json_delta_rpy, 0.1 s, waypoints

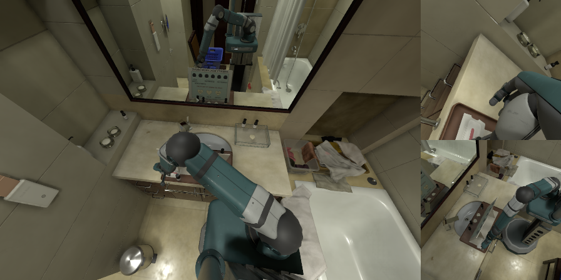R 316 528 892, 10 -7 -99, 30 95 -4, 41, tips 15 8 124, 15 85 125, 6 43 74. Base. Head 8 55. Camera 12 184 1754, 57 8 -82, 14 -99 0

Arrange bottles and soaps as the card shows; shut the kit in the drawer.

{"arm": {"position": {"x": 4.6, "y": 5.8, "z": -14.0}, "rotation": {"roll": -0.9, "pitch": -1.5, "yaw": 2.6}, "grip": 0.41, "thumb": {"thumb_x": 0.0, "thumb_y": 0.0, "thumb_z": 0.4}, "index": {"index_x": -0.1, "index_y": 0.1, "index_z": 0.0}, "middle": {"middle_x": 0.0, "middle_y": 0.0, "middle_z": -0.7}}, "base": {"forward": 0.1, "left": 0.0, "turn_left": 0.1}, "head": {"pan": 0.0, "tilt": -0.1}}
